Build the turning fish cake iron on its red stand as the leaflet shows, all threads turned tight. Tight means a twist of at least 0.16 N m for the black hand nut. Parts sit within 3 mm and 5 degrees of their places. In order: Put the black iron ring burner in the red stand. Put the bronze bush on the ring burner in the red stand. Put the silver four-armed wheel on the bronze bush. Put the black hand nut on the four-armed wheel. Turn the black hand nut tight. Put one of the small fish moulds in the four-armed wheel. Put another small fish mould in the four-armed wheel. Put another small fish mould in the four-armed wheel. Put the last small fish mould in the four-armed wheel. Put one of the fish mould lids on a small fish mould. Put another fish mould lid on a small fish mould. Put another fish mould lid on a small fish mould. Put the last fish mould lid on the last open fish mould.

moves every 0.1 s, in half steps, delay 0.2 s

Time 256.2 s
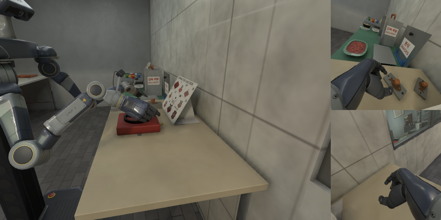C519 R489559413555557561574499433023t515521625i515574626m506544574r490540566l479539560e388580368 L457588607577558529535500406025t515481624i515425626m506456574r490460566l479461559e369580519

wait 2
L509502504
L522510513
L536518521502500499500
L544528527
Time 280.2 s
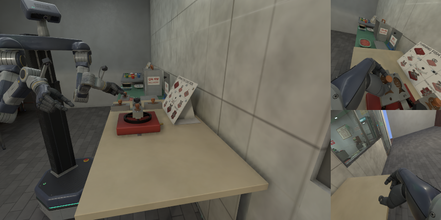C519 R404549404582557507509500400023t515521625i515574626m506544574r490540566l479539560e300569441 L434561513580558514517500401008t515470624i515438625m506455563r490458556l478458551e354570530

L499498505
hold
hold
L517498506e501494490
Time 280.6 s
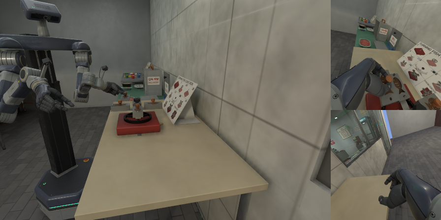C519 R404549404582557507509500400023t515521625i515574626m506544574r490540566l479539560e300569441 L434560513580558514517500401008t515470624i515438625m506455563r490458556l478458551e354570530

L538500510499498498500e500486481
L558502512500496496500e505478474
L569502515e518476475
L559500514501498497500
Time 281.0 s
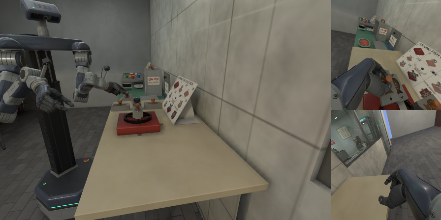C519 R404549404582557507509500400023t515521625i515574626m506544574r490540566l479539560e300569440 L438561514580558514517500402008t515470624i515438625m506455563r490458556l478458551e354569528

L541498511
L520498507499500498500
hold
hold
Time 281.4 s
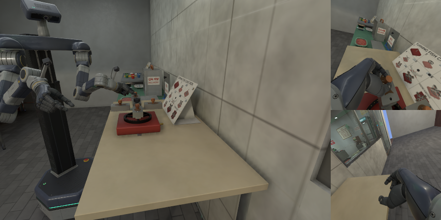C519 R404549404582557507509500400023t515521625i515574626m506544574r490540566l479539560e300569441 L451561516581556517520500402008t515470624i515438625m506455563r490458556l478458551e358565524

hold
hold
L499500503
L499504503
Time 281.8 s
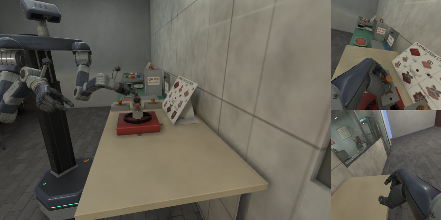C519 R404549404582557507509500400023t515521625i515574626m506544574r490540566l479539560e300569441 L451561516582556516519500402008t515470624i515438625m506455563r490458556l478458551e359564524

L499508503
L499510503
L498510504
L498510504
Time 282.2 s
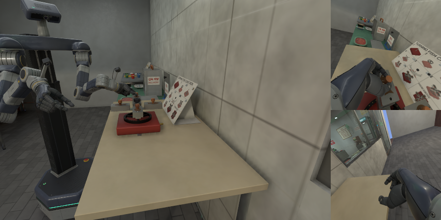C519 R404549404582557507509500400023t515521625i515574626m506544574r490540566l479539560e300569441 L451562516582556516519500402008t515470624i515438625m506455563r490458556l478458551e359565525

L499508503
L499508503
L498510504
L497510502
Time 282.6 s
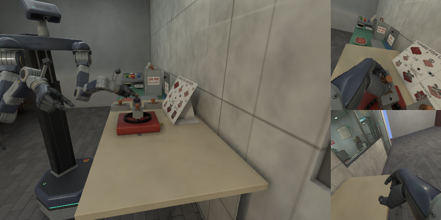C519 R404549404582557507509500400023t515521625i515574626m506544574r490540566l479539560e300569441 L452565516582556516519500402008t515470624i515438625m506455563r490458556l478458551e358566525

L498506501
L499502503
hold
hold
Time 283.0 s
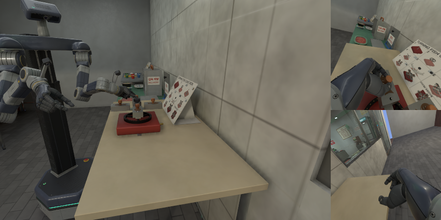C519 R404549404582557507509500400023t515521625i515574626m506544574r490540566l479539560e300569441 L451567516582555516519500402008t515470624i515438625m506455563r490458556l478458551e358566526

L498500501500498500500
L497500502500496500500
L497500502500496500500
L497500502
L497500502500498500500
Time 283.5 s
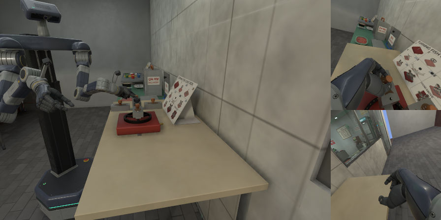C519 R404549404582557507509500400023t515521625i515574626m506544574r490540566l479539560e300569441 L451567516581555518521500402008t515470624i515438625m506455563r490458556l478458551e358566526

hold
hold
L499500503501500497500t502485496i503514496r500499500
L499500503501500495500t501495499i501505499
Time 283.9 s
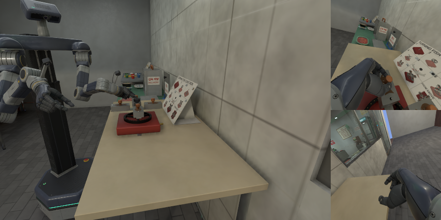C519 R404549404582557507509500400023t515521625i515574626m506544574r490540566l479539560e300569441 L451567516581555519522500403008t515470624i515438625m506455563r490458556l478458551e358565525

L499498503500500493500t500501500i500499500r500501500
L499498503500500493500t499502500i499498500r500501500
Lt500503500i500497500
Lt500504500i500496500
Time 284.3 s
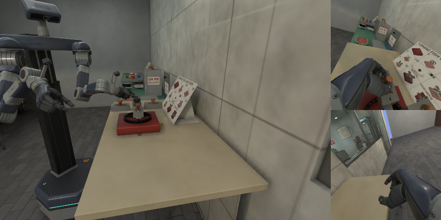C519 R404549404582557507509500400023t515521625i515574626m506544574r490540566l479539560e300569441 L451567516583552519522500403011t515471624i516436625m506455563r490458556l478458551e358566526

Lt500507500i500493500m500502503r500500503l500502504
Lm500502507r500501503l500501503
Lm500501509r500501507l501502505
L499496503l500500503
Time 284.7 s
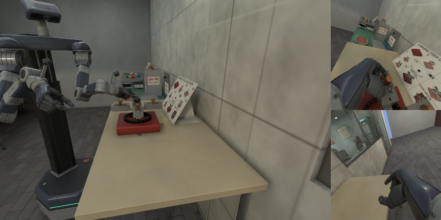C519 R404549404582557507509500400023t515521625i515574626m506544574r490540566l479539560e300569440 L451567516584551519522500403019t515477624i515430625m506457565r490458558l478459553e358566526

L499480503m500499504l500500503
L502462508500502500500r500500502l500500502
L514452531500508500500r500500502l501501503
L530452559501516502500l500500501
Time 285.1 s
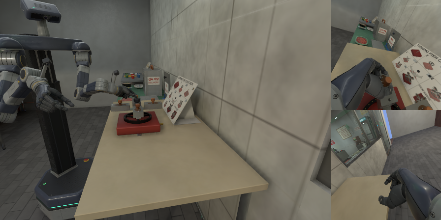C519 R404549404582557507509500400023t515521625i515574626m506544574r490540566l479539560e300569441 L451564516584551519522500402022t515479624i515428625m506457573r490459564l478460557e358566526

L541468580499520503500l500500501e503522528
L547486591499524503500l500501501e503526536
L551498593499526503500e504528542
L551502593499526503500
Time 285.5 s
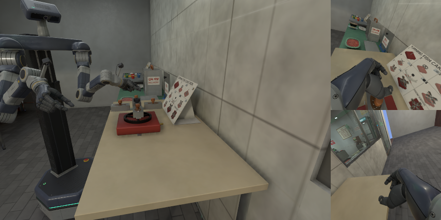C519 R404549404582557507509500400023t515521625i515574626m506544574r490540566l479539560e300569441 L458556529584553508510500400022t515479624i515428625m506456574r491459565l478460559e359569529

L551504593501526502500
L551506593501526502500
L549508594499526503500
L549506594499526503500
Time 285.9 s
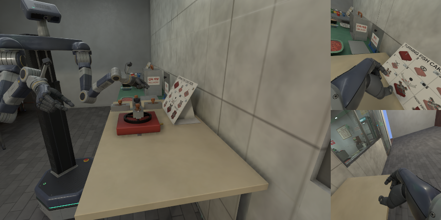C519 R404549404582557507509500400023t515521625i515574626m506544574r490540566l479539560e300569440 L470557548583555492490500401022t515479624i515427625m506456574r491459566l478461560e361574538

L549504590501524502500
L546506582501522502500
L536506565501518502500
L522502545500512500500
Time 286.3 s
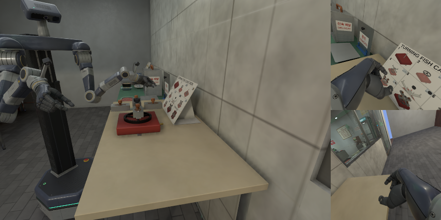C519 R404549404582557507509500400023t515521625i515574626m506544574r490540566l479539560e300569440 L480558567579557477471500404022t515479624i515427625m506456574r491459566l478461560e367575545

L511500522500506500500
L501500506
hold
hold
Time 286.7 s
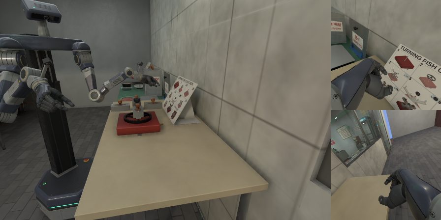C519 R404549404582557507509500400023t515521625i515574626m506544574r490540566l479539560e300569440 L485558575577557471464501407022t515479624i515427625m506456574r491459566l478461560e373574548

hold
hold
L497502499
L498502497
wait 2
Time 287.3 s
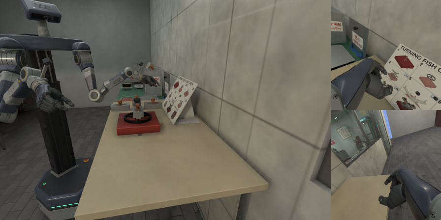C519 R404549404582557507509500400023t515521625i515574626m506544574r490540566l479539560e300569440 L485559575577557471464501407022t515479624i515427625m506456574r491459566l478461560e373575548

hold
hold
hold
hold
